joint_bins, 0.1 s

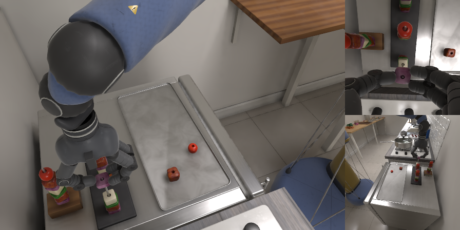R joints 99 -6 -131 38 -69 37 -44, 1030 27 1007, 0 0 -100, -100 -3 0, 23, tips 0 -23 159, 15 22 160, -15 22 160. Torso joints 777. Camera 971 361 1548, -20 -64 -74, -95 31 -1

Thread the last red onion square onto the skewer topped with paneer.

125 127 128 127 130 127 129 14 128 128 128 128 128 128 128 128 128 128
